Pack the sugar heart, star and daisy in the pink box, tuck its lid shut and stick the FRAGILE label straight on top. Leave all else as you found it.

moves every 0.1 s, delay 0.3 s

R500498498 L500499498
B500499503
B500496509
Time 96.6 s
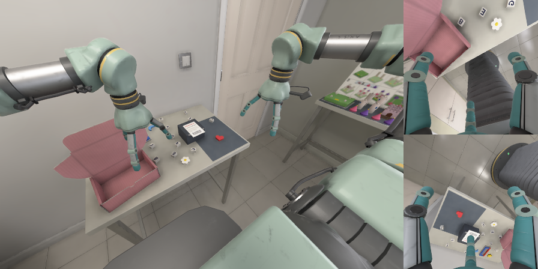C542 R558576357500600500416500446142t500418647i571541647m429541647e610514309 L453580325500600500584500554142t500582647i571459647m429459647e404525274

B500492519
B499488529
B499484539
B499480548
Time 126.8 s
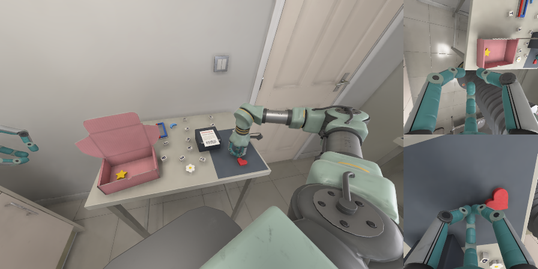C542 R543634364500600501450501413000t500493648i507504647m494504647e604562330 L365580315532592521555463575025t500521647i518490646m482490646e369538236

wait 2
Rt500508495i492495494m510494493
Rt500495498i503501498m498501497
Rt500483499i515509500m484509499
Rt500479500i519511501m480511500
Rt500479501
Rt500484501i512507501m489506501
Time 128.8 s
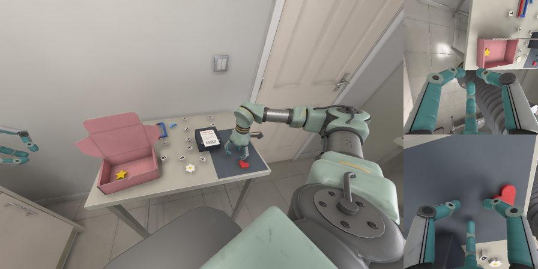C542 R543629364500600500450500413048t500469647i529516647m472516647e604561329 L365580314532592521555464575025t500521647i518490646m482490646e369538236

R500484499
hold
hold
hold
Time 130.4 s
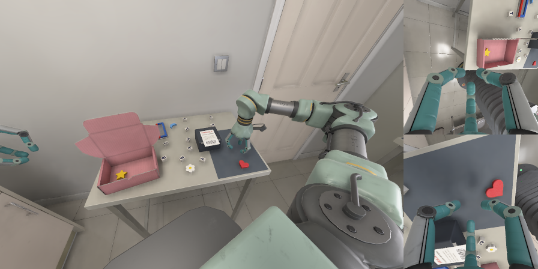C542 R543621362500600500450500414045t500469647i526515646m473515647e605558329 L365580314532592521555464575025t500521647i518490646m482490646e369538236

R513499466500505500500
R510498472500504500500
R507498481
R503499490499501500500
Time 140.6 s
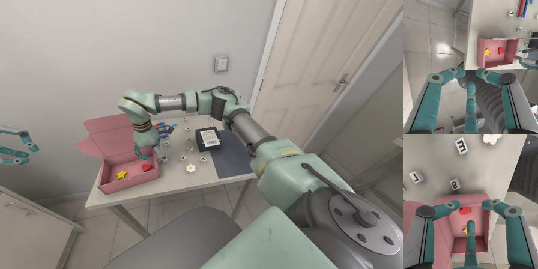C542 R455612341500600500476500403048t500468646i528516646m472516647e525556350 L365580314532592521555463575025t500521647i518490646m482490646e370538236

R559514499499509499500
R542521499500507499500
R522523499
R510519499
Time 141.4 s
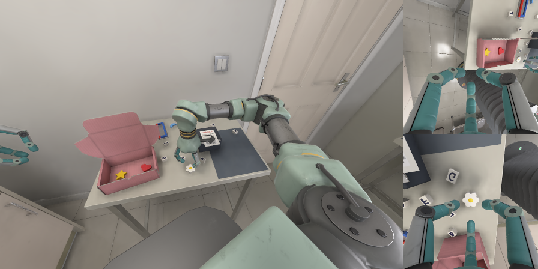C542 R487621341500600500460500409048t500468646i528516646m472516647e556564351 L365580314532592521555463575025t500521647i518490646m482490646e370538236

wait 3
R500499499
hold
R500499499
hold
hold
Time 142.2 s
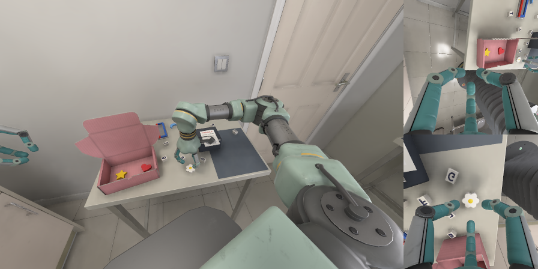C542 R486621341500600500460500408048t500468646i528516646m472516647e556564351 L365580314532592521555463575025t500521647i518490646m482490646e370538236

R501503499
R500508500
R500517500
R500524500
R501527499
R501526499
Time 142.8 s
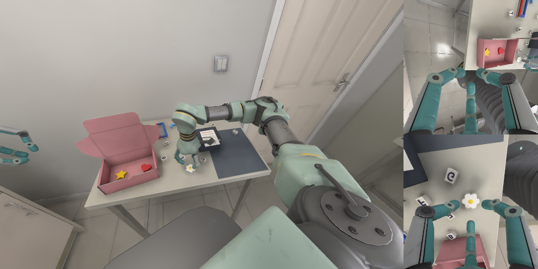C542 R486624342500600500460500409048t500468646i528516646m472516647e556566351 L365580314532592521555463575025t500521647i518490646m482490646e370538236

R501519499
R501513499
hold
hold
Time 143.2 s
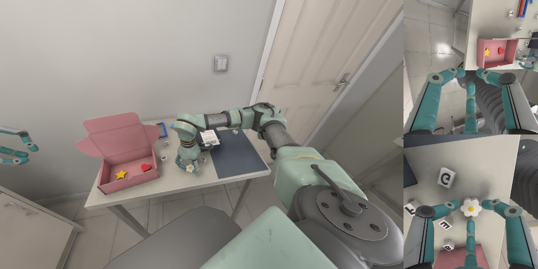C542 R486634341500600500460500408048t500468646i528516646m472516647e556571350 L365580314532592521555463575025t500521647i518490646m482490646e370538236

hold
Rt500504500i496498500m505497500
hold
Rt500504500i496498500
Rt500504500i496498500m505497499
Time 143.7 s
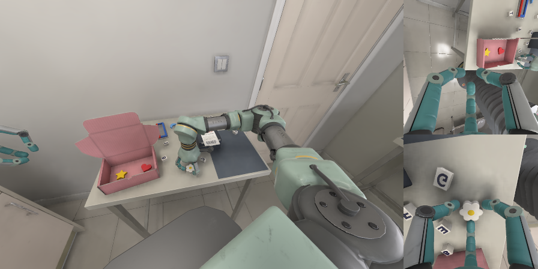C542 R486635342500600500460500408047t500469646i527516646m473516647e556572350 L365580314532592521555463575025t500521647i518490646m482490646e370538236

Rt500504500i496498500m505497499
Rt500504500i496498500m505497500
Rt500501499i498499499m502499499
Rt500504498i494496497m506496497
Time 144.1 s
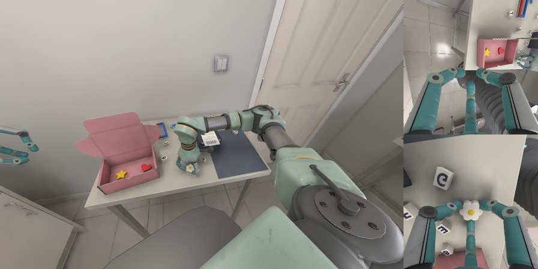C542 R486635342500600500460500408038t500473646i523514647m477514647e556572350 L365580314532592521555463575025t500521647i518490646m482490646e370538236

Rt500507497i490494495m511494495
Rt500508497i489493495
Ri490494496
hold
hold
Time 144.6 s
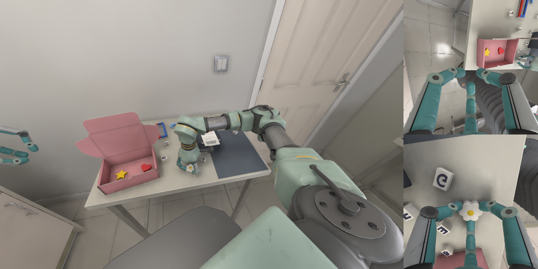C542 R486635342500600500460500408034t500475646i521512646m478512646e556572350 L365580314532592521555463575025t500521647i518490646m482490646e370538236

R501495499
R500490499
R499478499
R496467499500501500500
R485457499500502500500
R471454499500503500500
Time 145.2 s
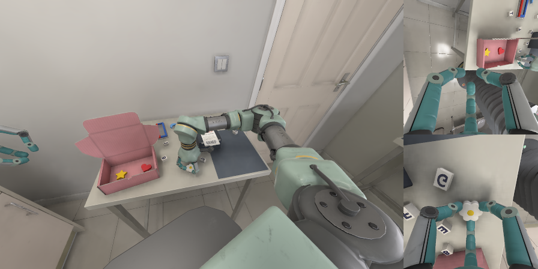C542 R486633341500600500460500409034t500475646i521512646m478512646e556571350 L365580314532592521555463575025t500521647i518490646m482490646e370538236

R451458499500505500500
R436464498500507500500
R426474498500508500500
R422481497500509500500
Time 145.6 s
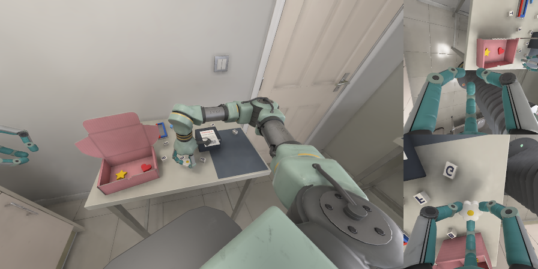C542 R477617342500600500457500410034t500475646i521512646m478512646e546562352 L365580314532592521555463575025t500521647i518490646m482490646e369538236

R420490497500509500500
R420496497501509500500
R423500498501508501500
R429501498501507501500
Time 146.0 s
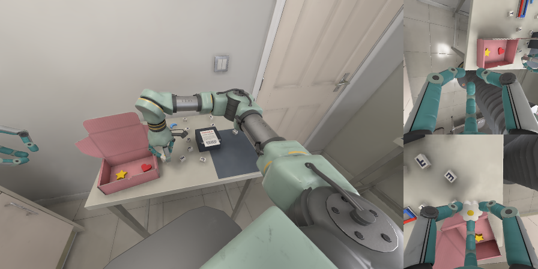C542 R450610341501600499447500415034t500475646i521512646m478512646e520557349 L365580314532592521555463575025t500521647i518490646m482490646e370538236

R446501499501505501500
R464501499501504501500
R483500501
hold
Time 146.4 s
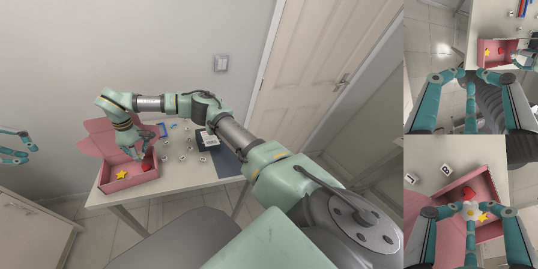C542 R427610340501600499440500420034t500475646i521512646m478512646e495556338 L365580314532592521555463575025t500521647i518490646m482490646e370538236

hold
hold
R502499499
hold
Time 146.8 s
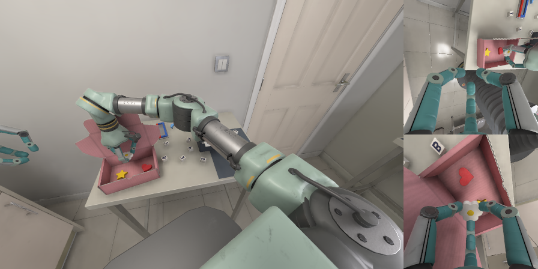C542 R420611340500600500438500421034t500475646i521512646m478512646e491555335 L365580314532592521555463575025t500521647i518490646m482490646e370538236

hold
hold
R503499499
hold
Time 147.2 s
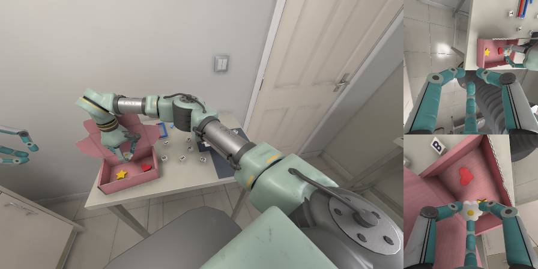C542 R420611340500600500438500421034t500475646i521512646m478512646e491556335 L365580314532592521555463575025t500521647i518490646m482490646e370538236

hold
hold
R502508499
R502519499
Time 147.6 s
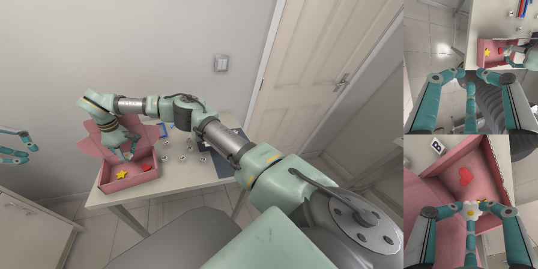C542 R420611340500600500438500421034t500475646i521512646m478512646e491556335 L365580314532592521555463575025t500521647i518490646m482490646e370538236

R502536499
R502546500
R502547500
R502540499
R502527499
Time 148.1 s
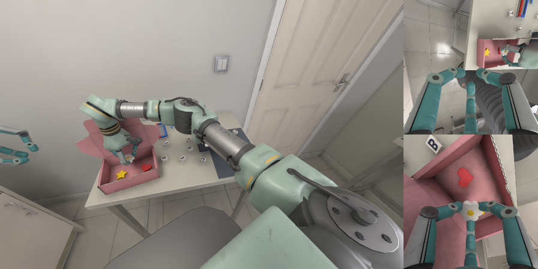C542 R420622340500600500438500421034t500475646i521512646m478512646e491562335 L365580314532592521555463575025t500521647i518490646m482490646e370538236

R502516499t500506498i493495497m507495497
Rt500502499i498498499m503498499
Rt500499500i501500500m499500500
Rt500498500i502501500m498501500
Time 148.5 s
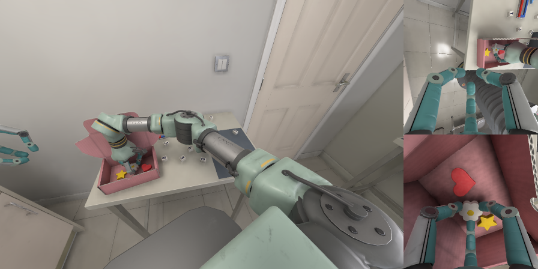C542 R420633339500600500438500421034t500475646i521512646m478512646e491570333 L365580314532592521555463575025t500521647i518490646m482490646e370538236

Rt500497500i502502500m497502500
Rt500496500i503502500m497502500
Rt500497500i503502500m497502500
Rm497502500
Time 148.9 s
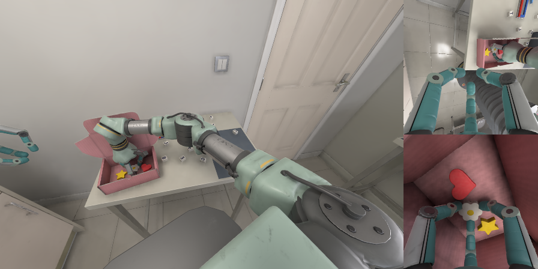C542 R420634340500600500438500421039t500472646i524513646m476513646e491570333 L365580314532592521555463575025t500521647i518490646m482490646e370538236

hold
Rt500499500i501501500
Ri501501500
hold
hold
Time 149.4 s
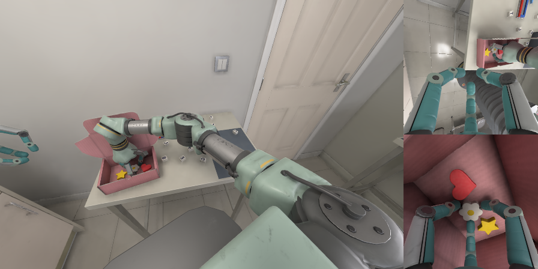C542 R420634340500600500438500421047t500468646i527516646m472516646e491570333 L365580314532592521555463575025t500521647i518490646m482490646e370538236

R501492499i501500501
R501482499499499500500t500499501
R502464500
R504450500500498501500t500503501i496498500m503499501
R512442501500491502500t500511500i490495500m509495501
R522442502500481504500t500504499i495497498m504498499e523467518
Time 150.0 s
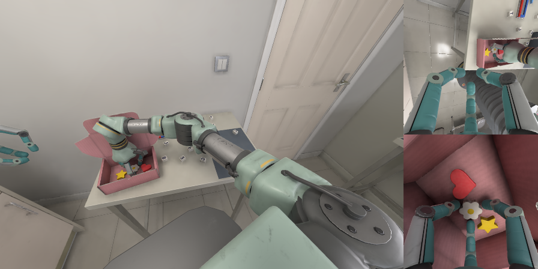C542 R420631339500600500439500421048t500468647i528516647m472516646e491567334 L365580314532592521555463575025t500521647i518490646m482490646e370538236

R537448505500466506500t500503500i497498500m502498500e542475526
R549455507501455508500t500502499i498499499m502499499 L503499500
R557461509503447509500t500506498i494497498m506496498 L505498505
R559464509504444510500t500503500i498499500m503499500 L509500511
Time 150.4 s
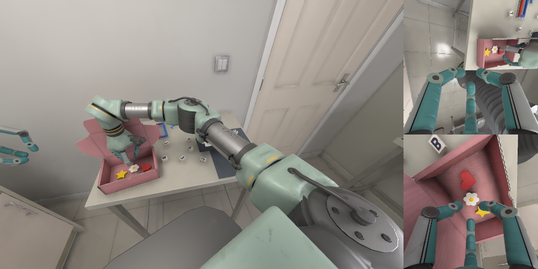C542 R424611340497600500451498413035t500474647i521512646m478513646e499555340 L365580314532592521555463575025t500521647i518490646m482490646e370538236

R556464512506442510500t500501500i499499500m501499500 L517500526
R550461518507442511500t500503499i496497498m504498498 L524501541500499501500
R539459527510442512500t500500501i500500501m501500500 L530504552
R527459536511443512500t500503499i497498499m504498499 L531507553500498501500
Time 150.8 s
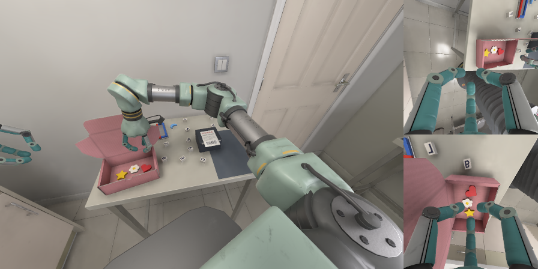C542 R443599344486599498512500401028t500478646i518511646m481511646e524549350 L366581317532592521555463575025t500521647i518490646m482490646e371539239

R512467543513444513500t500505498i494497497m507496497 L526510541
R499479545514447513500t500501500i500500501m499500501 L519510526
R490495539513456512500t500502500i498499500m501499500 L509508511
R485507530511467509500t500497501i503502502m497501502 L504504503
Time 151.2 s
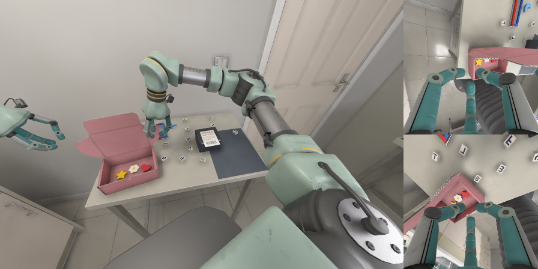C542 R455583356472596495577519439020t500481645i515509644m485509644e539541351 L376583336531593521554464576025t500521647i518490646m482490646e381539257

R487512517507480506500t500497502i503502502m497502502
R492511507504490503500
Rt500499501i502501501
hold
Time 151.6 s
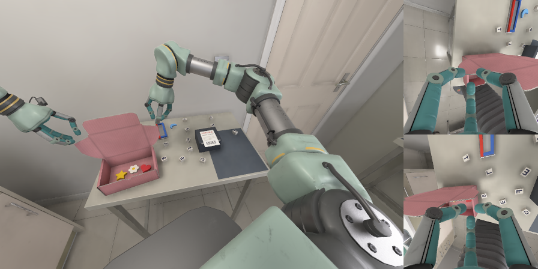C542 R450584368463593493592535481022t500480646i516509646m484509646e538543351 L379586340531593522554464576025t500521647i518490646m482490646e384540260

hold
hold
hold
hold
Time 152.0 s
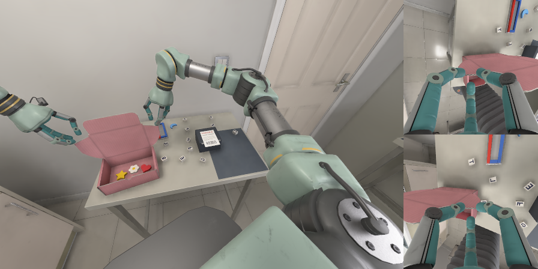C542 R449586368462592493592536484026t500479647i518510647m482510647e538544351 L379586340531593522554464576025t500521647i518490646m482490646e384540260

hold
R500499498 L502499497
L503498495
R499499498
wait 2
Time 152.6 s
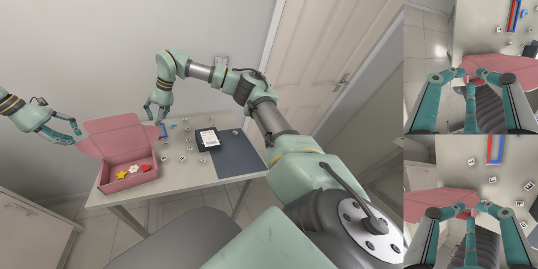C542 R449586368462592493592536484026t500479647i518510647m482510647e538544351 L379586339531593522554464576025t500521647i518490646m482490646e383540259

hold
L502499498
R500500498 L502501498
R499502498t500505500i496498500m504498500 L502504499t500495500i497501501m503501501
R497507497t500506500i495497500m504497500 L501509499i497502501m503502501
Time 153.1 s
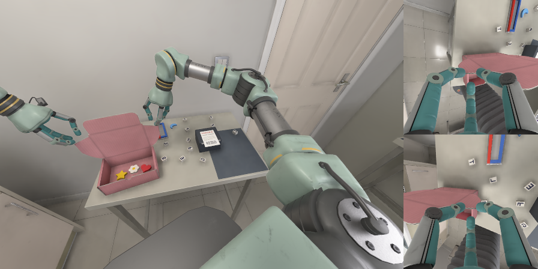C542 R449586368462592493592536484026t500479647i518510647m482510647e538544351 L379586339531593522554464576025t500521647i518490646m482490646e383540259

R496511497501500500500t500506500m505497500 L502512499t500494500i496502500m504502500
R496514497t500506500i495497500m505497500 L503515499t500494500i495503500m505503500
R496515497t500506500i495497500m505497500 L504516500t500495500i495503500m505503500
R497514497t500506500i495497500m505497500 L504515499t500494500i495503500m505503500
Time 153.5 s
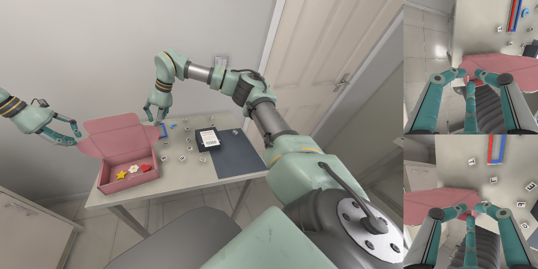C542 R448589368462592493592536484015t500485647i514508647m486508647e537546351 L379589339531593522554464576017t500515647i515491647m485492647e383542259

R498512497t500506500i495497500m505497500 L504512499t500494500i495503500m505503500
R499507497t500502500i495497500m501500500 L504506498t500494500i495503500m505503500
R500504498t500500499i495497499m500500499 L503503498t500495499i495503499m501500499
R500501498t500507496i492496495m510494494 Lt500497499i497501499m504502498
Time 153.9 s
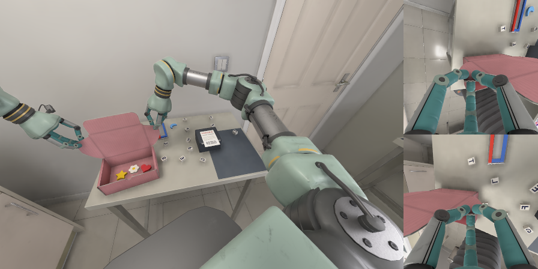C542 R447593367462592494592536484005t500491647i509505647m490506648e537549352 L380594340531592522554464576006t500509647i510494647m490494647e382545259

R501501498499501500500t500513493i486493490m518490489 L502502497500498499500t500492495i491505494m511507493
R501500495497506500500t500517490i480490485m523487485 L503501495498493498500t500487492i484509489m518511489
R503499493495512500500 L504501492496487496500t500483490i480512485m522513485
R503499489492520500500i481490486m521488486 L506500489494480494500
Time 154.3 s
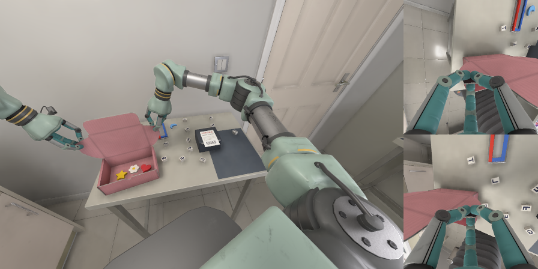C542 R446594367462592494592536484001t500493646i506503646m491505647e536550352 L380594340531592522554464576002t500507647i507496647m490494647e381546259

R503499487490525501500 L508500487493475493500
R502499485489529501500 L510500487492472492500i481510486
R501499484488529501500m519487487 L511500487492471491500
R499499483488529501500m518486487 L513500489491471490500m520514486
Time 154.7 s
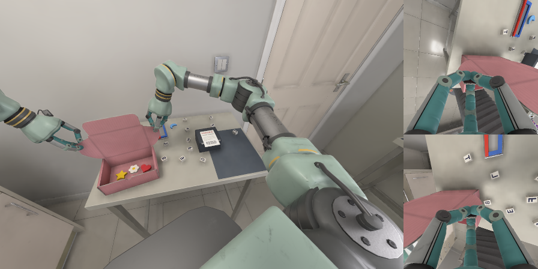C542 R448595364461592494586534463000t500494646i507502646m492506646e539551352 L382595337532592523534466587000t500506646i507497646m492494647e378547254

R496499483487529501500 L515500490491471490500
R494499484487530501500m518485487 L517500493491471490500m519516486
R492499484486530501500 L518500494491470490500m519516485
R491499485486530501500m518485486e491515500 L518500495490470489500e498506499
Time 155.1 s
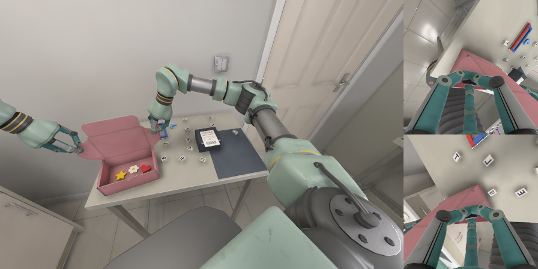C542 R448595360458591495567527431000t500494645i507502646m493507646e541554352 L384595333533591526498473596000t500505646i507497646m493493647e374549248

R490500485485530502500m519485486e491516499 L519501496490470488500m521514485e499511498
R490501485485531502500e492518499 L519502496490470488500
R490502484485531503500m521486484e492515499 L520503496491470488500m522515484
R491504484488527503500e494515499 L520504494493473489500
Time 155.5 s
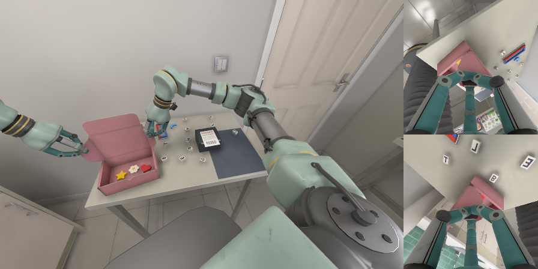C542 R446594355456590496536514408000t500494645i507503646m491507647e540558352 L389594332534590528460486591000t500505646i506497646m491492648e372551245

R494506483491522504500e498515499 L518506492496478490500
R499508482496513504500e503516499 L516509488500487494500
R503511481500506505500t500514492e505519498 L514512485503495497500
R505514481504501505500m524484483e510519498 L512515483506500499500
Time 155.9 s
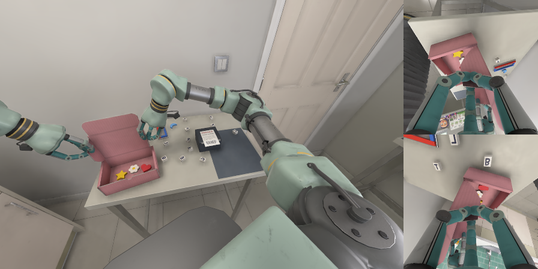C542 R443595350452588499503500400001t500495645i506504646m489508648e539561352 L394595330534588533431500572001t500505646i505496645m488492649e370555241

R505516481505499505500 L511517483507501499500t500486491
R505517483506498505500 L510518484507502500500
R504519484506498504500 L509520485507502500500
R504519485506498504500 L508520487507502501500
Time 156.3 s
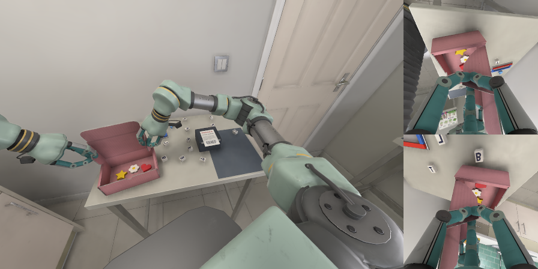C542 R445600344447585505496504400001t500495645i505504646m489508649e543567352 L398600324533585541427496568001t500504645i505495645m488492649e367561233

R504519487506498504500 L507521488507502501500
R503516490505498504500 L506517491505502501500
R502512493 L505513494504502500500
R501506495 L504508497
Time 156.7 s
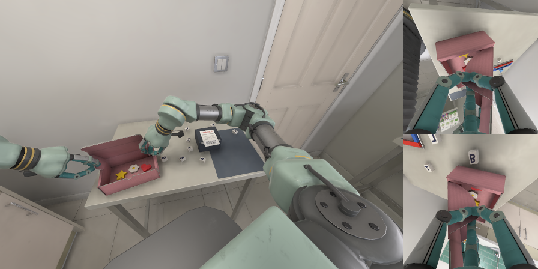C542 R446606340443582511497511401001t500495645i505504645m489508649e546573351 L400607320532581548428488568001t500504645i504495645m488492649e365567225

L503504498
hold
hold
hold
